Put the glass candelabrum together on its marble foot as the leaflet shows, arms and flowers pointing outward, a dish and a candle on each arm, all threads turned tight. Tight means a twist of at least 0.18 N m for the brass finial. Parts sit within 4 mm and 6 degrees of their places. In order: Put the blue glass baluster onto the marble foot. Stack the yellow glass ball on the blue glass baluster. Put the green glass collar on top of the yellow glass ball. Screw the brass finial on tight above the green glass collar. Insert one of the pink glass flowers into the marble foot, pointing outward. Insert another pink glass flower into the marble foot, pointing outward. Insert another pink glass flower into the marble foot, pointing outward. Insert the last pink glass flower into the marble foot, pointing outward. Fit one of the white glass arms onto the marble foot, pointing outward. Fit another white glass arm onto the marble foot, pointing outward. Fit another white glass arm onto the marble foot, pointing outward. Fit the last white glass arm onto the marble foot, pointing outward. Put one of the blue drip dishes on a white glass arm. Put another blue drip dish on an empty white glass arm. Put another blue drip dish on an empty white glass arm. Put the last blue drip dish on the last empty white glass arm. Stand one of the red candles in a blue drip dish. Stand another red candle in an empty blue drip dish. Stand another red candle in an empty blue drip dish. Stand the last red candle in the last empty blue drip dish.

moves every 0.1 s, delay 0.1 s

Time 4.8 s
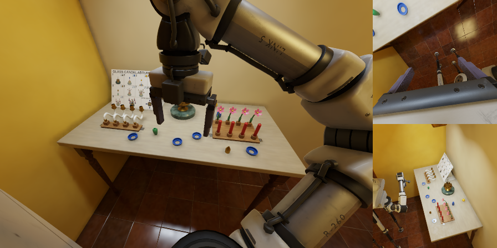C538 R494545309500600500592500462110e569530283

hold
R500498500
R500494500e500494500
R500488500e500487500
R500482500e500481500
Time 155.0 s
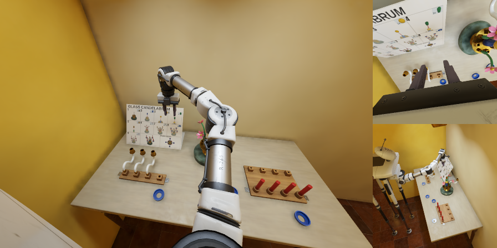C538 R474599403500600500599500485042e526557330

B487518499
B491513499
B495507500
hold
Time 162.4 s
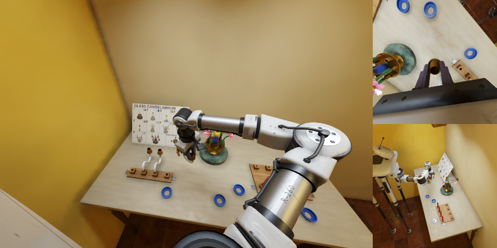C538 R507622345517598499428512431024e571552299

R550492492497537500500
R548491497498536502500
R543489507502534504500
R536487516506531506500
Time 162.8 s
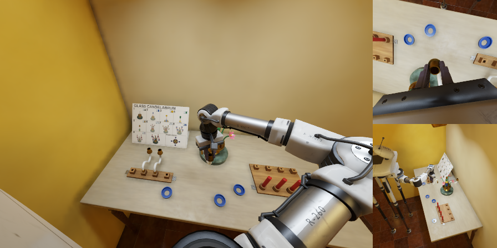C538 R528619342511599487403508477024e579549284

R526490521509524506500
R518497521510517505500
R510505516507510503500
R504510509504505502500e504511499
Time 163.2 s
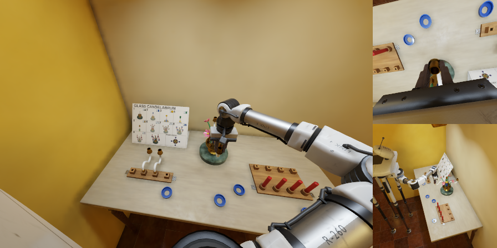C538 R539616350500600497401501511024e584550274

R501508504
hold
hold
hold
R500500500
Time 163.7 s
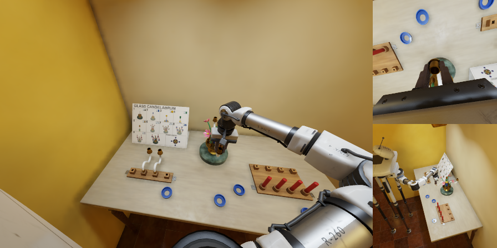C538 R539619352499600500401499513024e585554274

R502502500
R503503499501500499500
R503502499
R501501499501500500500
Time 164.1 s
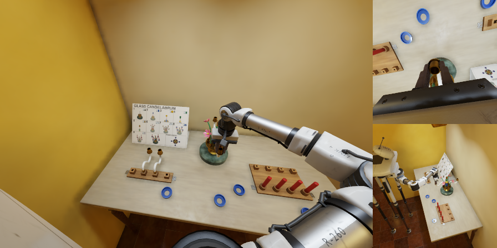C538 R540620352500600500401500513024e585554274

R500502500
R500504500
R500505500
R500505500
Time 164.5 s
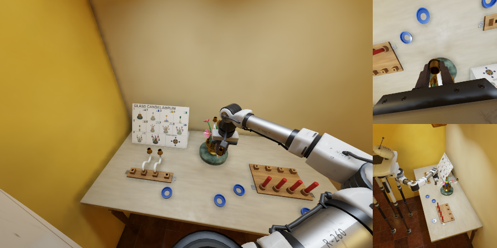C538 R540622352500600500401500513024e585554273

R500506500
R500506500
R500505501
R500505501
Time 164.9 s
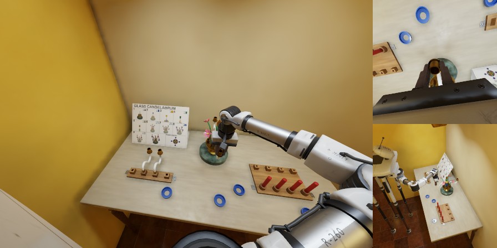C538 R540624352500600501401500513024e586556273

R500505500
R500506500
R500506500
R499505500
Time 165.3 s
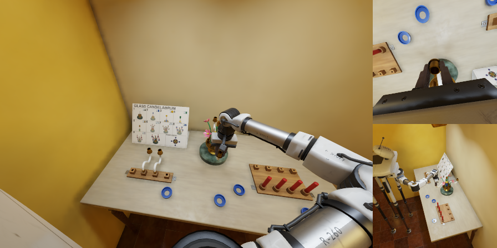C538 R540627352500600500401500513024e586557274

R500504500
hold
hold
R500501500
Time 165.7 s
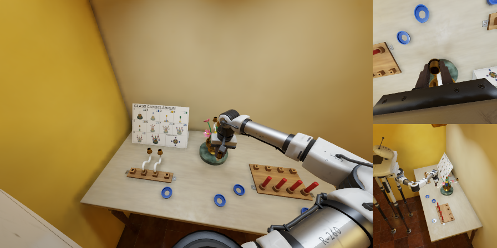C538 R540628352500600501401500513024e586557274

hold
R500501500499500500518
hold
hold
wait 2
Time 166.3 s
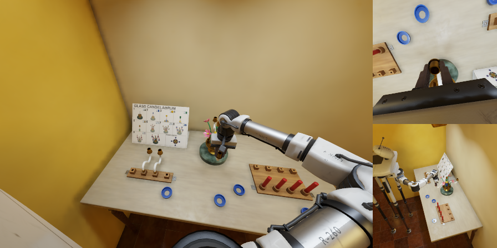C538 R540628352500600501401500513024e586557274

hold
R500500500
hold
hold
R500491500
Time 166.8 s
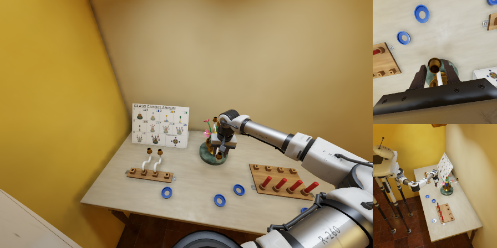C538 R540628352500600500401500513042e586558274

R499481500500498500508
R491476502501490500500
R480477504501481500500
R469486506500471500500
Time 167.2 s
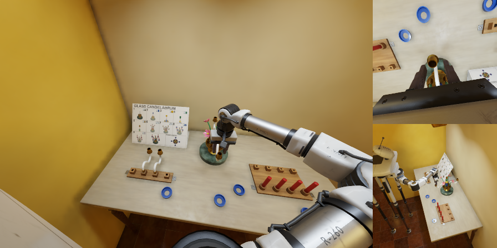C538 R538620352500600501400500503046e585555274

R462495508500463500500
R459502509501459500500
R458504509502458500500
R459506509501458501500
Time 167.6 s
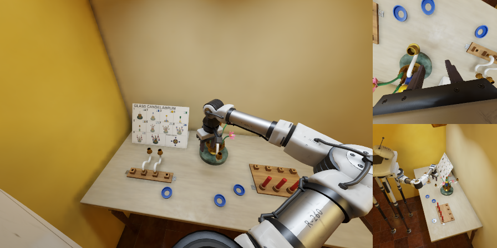C538 R522619356500600502413500451050e581555284

R460507510501459501500
R460508512501459501500
R460508512501458501500
R461508512500458501500
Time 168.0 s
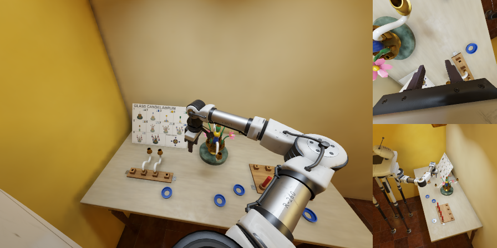C538 R504622361498600502458501409050e574560298

R462509512500459501500
R462509513500459501500
R462509514500458501500
R462510514500458501500
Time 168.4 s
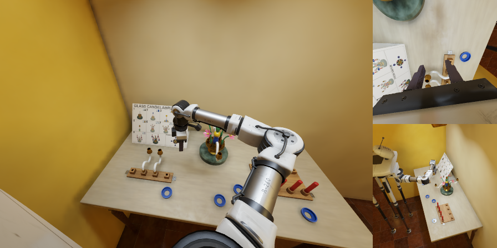C538 R488625366496600499518500402050e563565310

R462510513500458501500
R463511513500458501500
R463511513500459501500
R464513513500460501500
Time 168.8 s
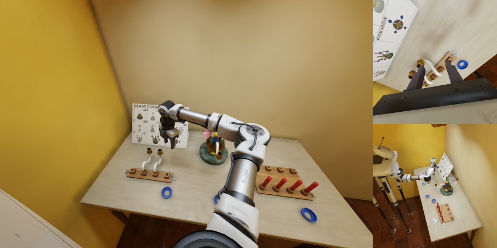C538 R472630372497600496572500431050e550570322

R467514512500462501500
R473516510500469501500
R479518508500477500500
R487518505501486500500
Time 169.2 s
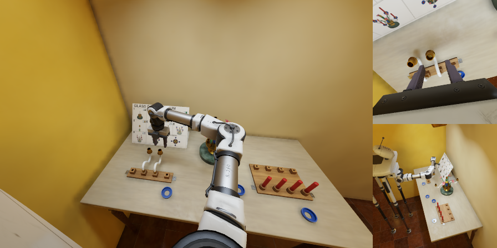C538 R459636377498600494597500475050e535574329

R494516502500493500500
R498509501500497500500
hold
hold
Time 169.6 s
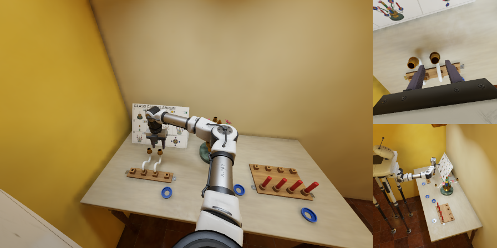C538 R456642378499600494599500485050e531578331

hold
hold
R501509500
R501517500
R500522500
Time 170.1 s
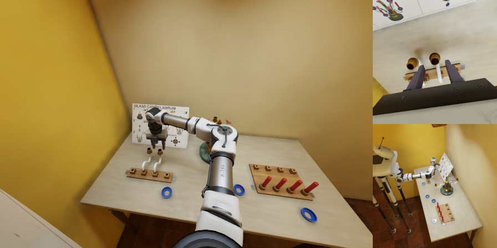C538 R456644378500600494599500485050e531578331

R500521500
R500517500
R500512500
R500506500
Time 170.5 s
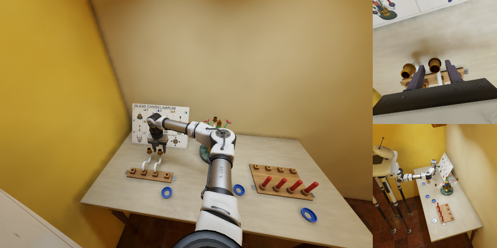C538 R456652378499600494599500485050e530582330

hold
hold
R500500500501500500460
R500500500501500500460
R500500500500500500460
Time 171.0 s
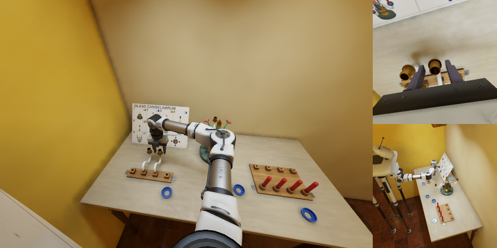C538 R456653378499600495599500485050e530583330

hold
hold
R500500500500500500462
hold
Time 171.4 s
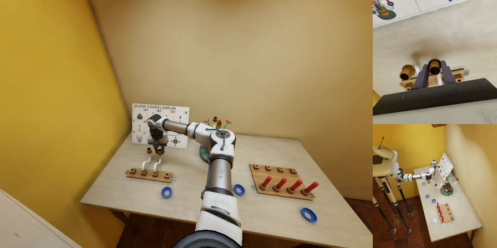C538 R456653378499600495599500485024e530583330

hold
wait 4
R500492501
R500484501
R501478501
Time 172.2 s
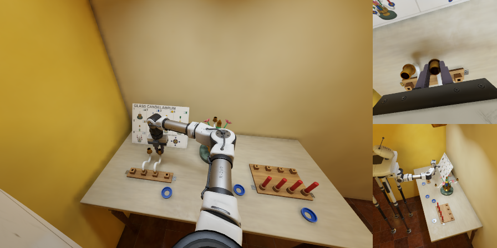C538 R456651378499600494599500485024e531583330

R502477501500501500500
R509473502499503500500
R517467501498504501500
R529461501497507502500
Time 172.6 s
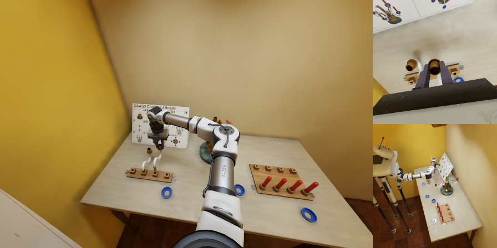C538 R459640379499600494598500482024e532578330

R540458501496510502500e530486487
R546458500495511502500
R549458500494512502500
R550459500495512502500
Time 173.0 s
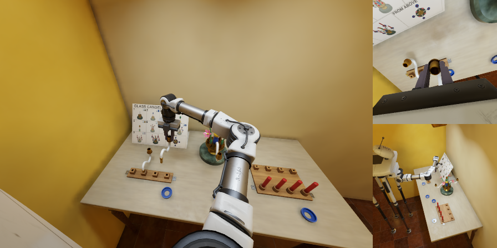C538 R476623379494599489595502468024e544572325

R551459501495513502500
R552461501496513503500
R553463501496513503500e524478477
R555466502497513503500e521474477
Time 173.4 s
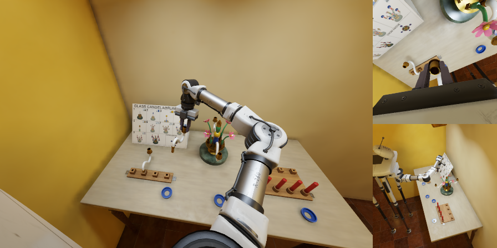C538 R498606379487598484587504451024e556565317

R555466503498513502500e518479478
R556469503498513502500e516487481
R558472504499513502500e514489482
R560475506500514501500
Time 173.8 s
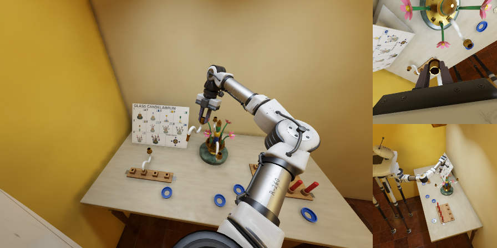C538 R522592380480597485576505435024e564556307

R561479506501515500500
R562483507501516500500
R563486508502516499500
R564491509503517498500
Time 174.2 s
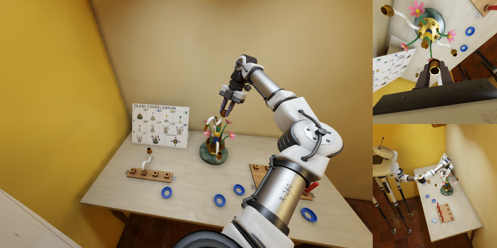C538 R548583382477597491559507419024e568552301

R564496510503519496500
R564504511503522495500
R561513512503524494500
R549531510501526492500
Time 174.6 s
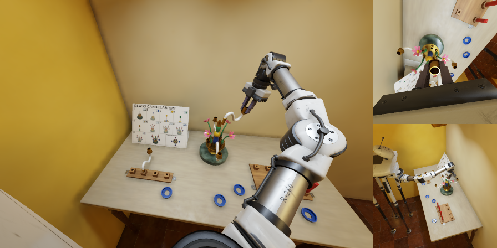C538 R576582386481598502533508406024e569551300

R534546506499527490500
R515556501497524490500
R499557497496518492500
R492550495496512495500
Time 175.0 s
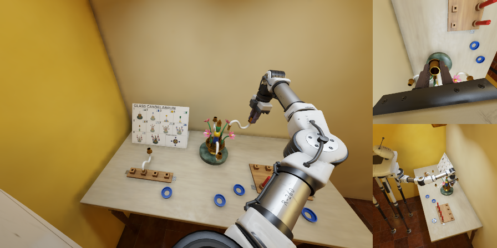C538 R588602387495600503498503400024e572557298

R492540496497508497500
R494528497
R496520499499502500500
R498510500
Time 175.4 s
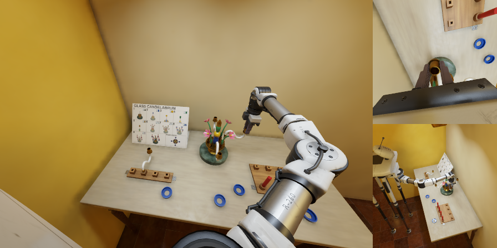C538 R585618386500600500488500401024e576563296

R499503500
hold
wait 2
R500500499
R500502499
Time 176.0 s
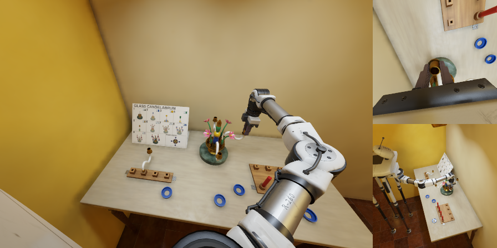C538 R585619386500600500487500401024e576564296

R500504500
R499506500
R499506500
R500505500
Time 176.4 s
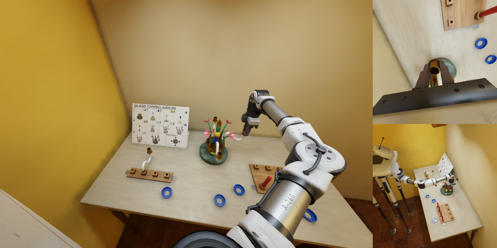C538 R585621386500600500487499401024e576565296

R500505500
R500505500500500499500
R500505500
R500505500
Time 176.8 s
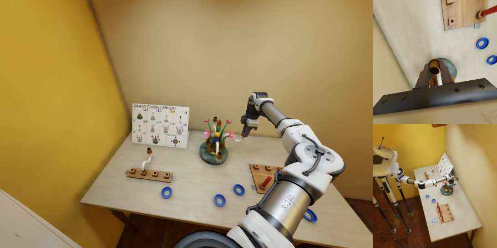C538 R585624386500600500487500401024e576566296

R500506500
R500506500
R500505500
R500505500
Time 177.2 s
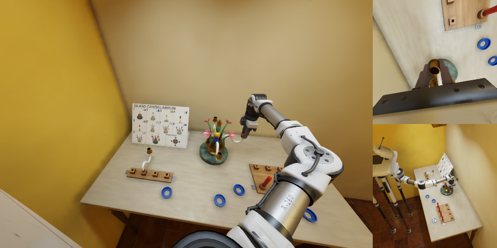C538 R585626386500600500487500401024e576567296

R500504500
hold
hold
R500500500500500500518
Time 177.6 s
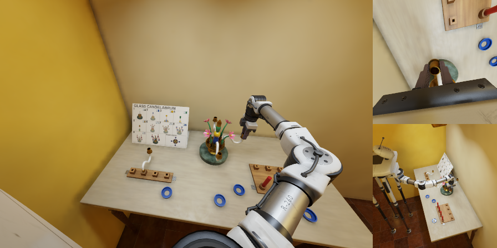C538 R585628386500600500487500401024e577568296

hold
hold
hold
hold
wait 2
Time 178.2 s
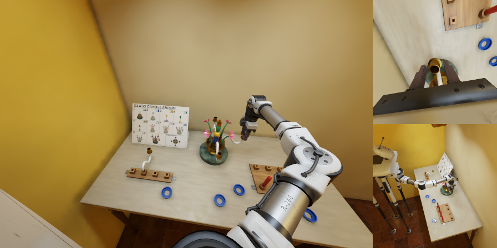C538 R585628386500600500487500401042e577568296

hold
R500491500
R499480500
R492468501501497500500
R483461503502494500508
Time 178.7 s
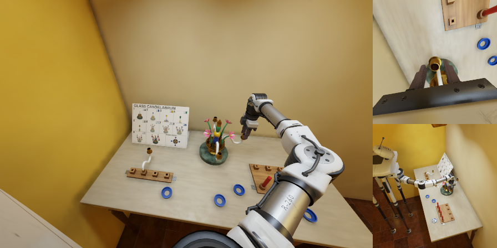C538 R585624386500600500487500401042e576566296

R470456505504491500500
R459455506505487500500
R452459506505485500500
R447465506504484500500
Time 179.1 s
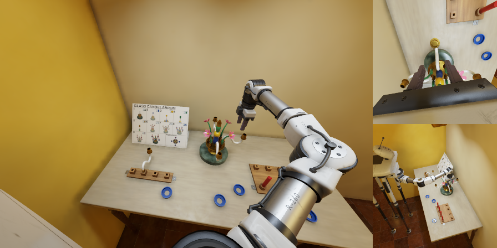C538 R573606388500600505501505400050e575557295

R441473504503482501500e490484506
R438481503503481502500
R437491500502481502500
R436500498500481501500
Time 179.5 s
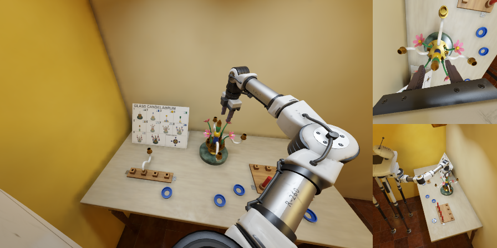C538 R548594390497599510526511404050e571551297

R436509496499481501500
R436515495498481501500
R438519495498481501500
R439522494498482500500
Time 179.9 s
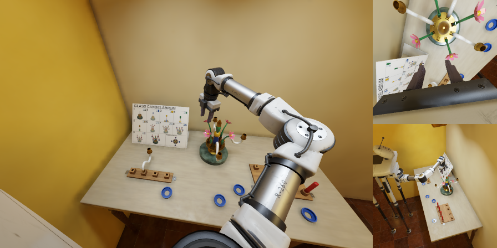C538 R521597389494599508552510415050e565552305

R440524494498482500500
R440525494498482500500
R441526494498482499500
R442527493498482499500
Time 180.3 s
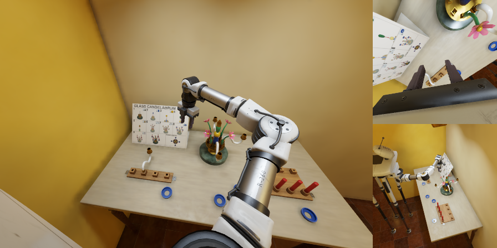C538 R495607387492600503573508432050e556557315

R443528493498482499500
R443529493498482499500
R443530494499483499500
R444530494499483499500
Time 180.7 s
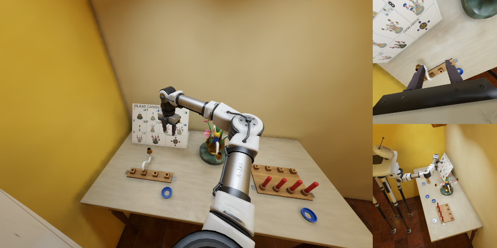C538 R470619384494600498589504454050e541563325

R448531494499484498500
R453530494499485498500
R462528496499488499500
R473525497499492500500
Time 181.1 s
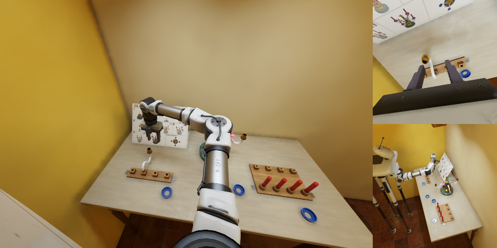C538 R447632382498600495597501476050e522570332

R484521498500495500500
R492517499
R497510500
hold
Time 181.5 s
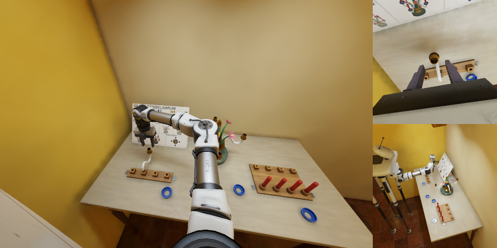C538 R439641381499600494599500485050e514575334

hold
hold
R500508500
R500516499
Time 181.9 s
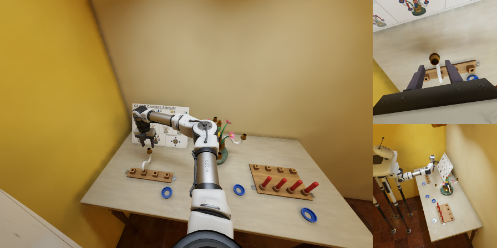C538 R439642381499600494599500484050e514575334

R500521499
R500520499
R500516500501500500500
R499511500
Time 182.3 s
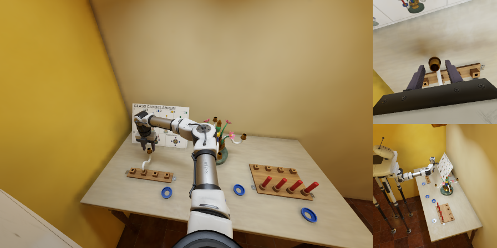C538 R439651381499600494599500484050e514579334

R500506500
hold
hold
R500499500500500500460
R500499500500500500460
